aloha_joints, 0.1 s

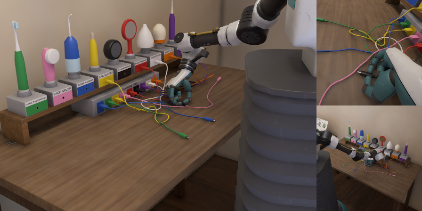R joints 18 46 45 88 -84 -68, 339 -483 -4, -25 34 -91, 80 60 0, 0, tips 18 35 106, 21 55 108, 6 43 68, -10 40 60, -21 40 54. Torso joints 427. Base. Camera 202 827 533, 16 -91 -38, -99 -16 -1
[0.309, 0.796, 0.791, 1.540, -1.464, -1.184, 0.00, 0.018, 0.035, 0.106, 0.021, 0.055, 0.108, 0.006, 0.043, 0.068, -0.010, 0.040, 0.060, -0.021, 0.040, 0.054, 0.427, 0.000, 0.000, 0.000]

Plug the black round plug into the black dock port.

[0.310, 0.794, 0.787, 1.539, -1.464, -1.187, 0.00, 0.019, 0.044, 0.102, 0.021, 0.047, 0.103, 0.006, 0.043, 0.065, -0.010, 0.041, 0.057, -0.021, 0.040, 0.053, 0.427, 0.000, 0.000, 0.000]
